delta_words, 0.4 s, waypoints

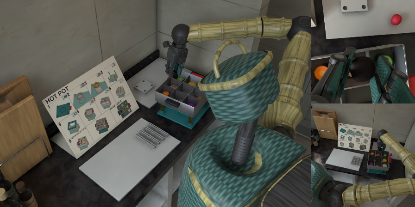R 80 912 1251, -11 98 19, 86 0 51, 36. Base. Camera 1121, 0 67 74, 100 1 0

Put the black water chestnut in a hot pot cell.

R right 18 down 1 near 81 tipnear 1 ccw 17 close 36 B500500500
